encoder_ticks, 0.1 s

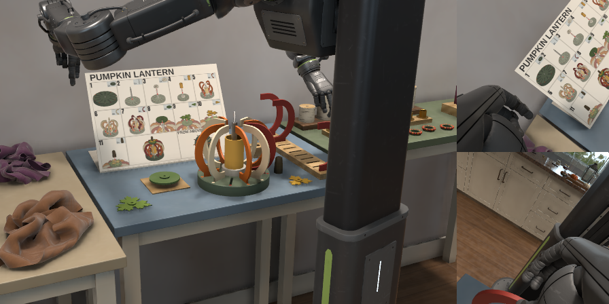R joints 81 57 -129 122 97 -70 -100, 221 -253 997, -6 -21 -98, -96 29 0, 19, tips 12 23 104, 20 55 106, 5 55 106, -9 34 55, -18 32 50. L joints 43 57 -40 85 79 -60 -21, 574 334 1111, 0 0 -100, -82 57 0, 45, tips 13 0 104, 13 -79 105, 6 -37 62, -8 -34 55, -18 -32 50. Torso joints 930. Base. Camera -823 1020 1472, 71 -61 -35, -65 -76 1
2973,2695,584,3439,3155,1247,908,19,12,23,104,20,55,106,5,55,106,-9,34,55,-18,32,50,2541,2696,1589,3020,2943,1362,1807,45,13,0,104,13,-79,105,6,-37,62,-8,-34,55,-18,-32,50,930,0,0,2048

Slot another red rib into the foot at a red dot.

2959,2682,566,3418,3137,1242,900,19,12,23,104,20,55,106,5,55,106,-9,34,55,-18,33,49,2541,2696,1589,3019,2942,1362,1807,46,13,0,104,13,-79,105,6,-37,63,-8,-34,55,-17,-32,49,930,0,0,2048
